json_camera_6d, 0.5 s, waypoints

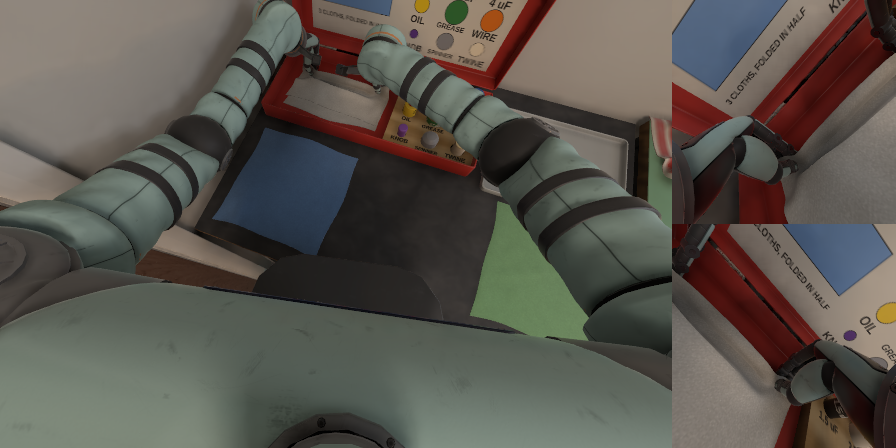R 107 -340 660, 2 30 95, 36 -89 27, 0, tips 11 41 101, 18 48 105, 4 50 104. L -63 -408 683, 2 30 95, -35 90 -27, 0, tips 12 -32 104, 21 -41 105, 4 -45 104. Base. Head 8 66. Camera 548, -2 -30 -95
{"right": {"position": [0.107, -0.340, 0.660], "rotation": [-0.935, -0.335, 0.119, 0.356, -0.894, 0.272], "gripper": 0.000, "thumb": [0.011, 0.041, 0.101], "index": [0.018, 0.048, 0.105], "middle": [0.004, 0.050, 0.104]}, "left": {"position": [-0.063, -0.408, 0.683], "rotation": [0.935, 0.333, -0.120, -0.353, 0.895, -0.272], "gripper": 0.000, "thumb": [0.012, -0.032, 0.104], "index": [0.021, -0.041, 0.105], "middle": [0.004, -0.045, 0.104]}, "base": [0.000, 0.000, 0.000], "head": [0.140, 1.152]}

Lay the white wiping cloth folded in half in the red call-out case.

{"right": {"position": [0.107, -0.340, 0.661], "rotation": [-0.935, -0.335, 0.120, 0.355, -0.894, 0.273], "gripper": 0.030, "thumb": [0.013, 0.017, 0.105], "index": [0.018, 0.060, 0.105], "middle": [0.004, 0.059, 0.105]}, "left": {"position": [-0.063, -0.408, 0.683], "rotation": [0.935, 0.333, -0.120, -0.353, 0.895, -0.272], "gripper": 0.046, "thumb": [0.013, -0.010, 0.104], "index": [0.018, -0.069, 0.105], "middle": [0.004, -0.069, 0.105]}, "base": [0.000, 0.000, 0.000], "head": [0.140, 1.151]}
